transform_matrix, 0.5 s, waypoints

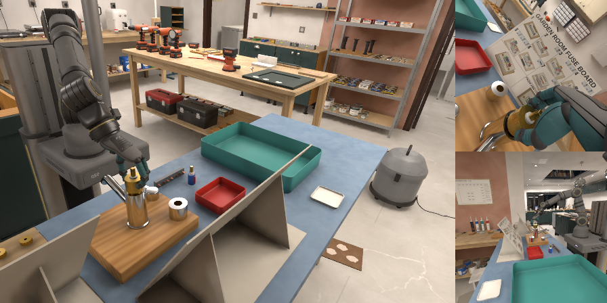R 493 -109 171, 0 -1 -100, 98 22 0, 32, tips 13 17 104, 21 62 105, 5 61 105. Base. Camera 991 -430 560, -52 72 -47, 79 61 6
matrix: -0.217 0.976 -0.002 0.493 0.976 0.217 -0.009 -0.109 -0.008 -0.004 -1.000 0.171; gripper: 0.032; thumb: 0.013 0.017 0.104; index: 0.021 0.062 0.105; middle: 0.005 0.061 0.105
base: 0.000 0.000 0.000

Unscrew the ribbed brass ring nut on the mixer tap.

matrix: -0.987 0.163 0.001 0.495 0.163 0.987 0.005 -0.107 0.000 0.005 -1.000 0.170; gripper: 0.017; thumb: 0.018 0.057 0.085; index: 0.018 0.040 0.098; middle: 0.005 0.042 0.097
